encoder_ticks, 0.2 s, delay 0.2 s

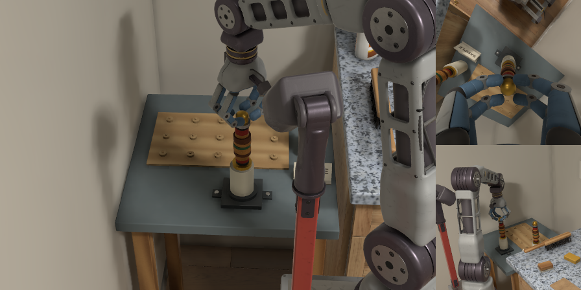R joints -46 5 111 0 64 -81, 615 310 212, 1 0 -100, -60 80 0, 14, tips 19 -15 130, 18 15 130, -18 15 131, -18 -15 130. Torso joints 299. Camera -563 249 1118, 77 7 -64, 8 -100 -2
1527,2104,3314,2046,2771,1126,14,19,-15,130,18,15,130,-18,15,131,-18,-15,130,299

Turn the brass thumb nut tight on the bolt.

1526,2104,3314,2045,2771,1128,2,19,-9,130,18,9,130,-18,8,131,-18,-11,130,299
